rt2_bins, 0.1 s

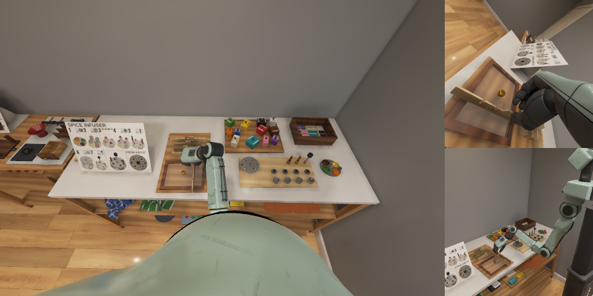R 559 271 108, 29 6 -95, 0 100 6, 16, tips 20 39 149, 31 73 150, 8 73 150, -13 48 79. Base. Head 11 53. Camera 103 15 902, 59 12 -80, 20 -98 0

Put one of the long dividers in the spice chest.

0 128 128 125 129 124 148 220 128 128 128 128 128 128 128 128 128 128 128 128 128 128 128 128 128
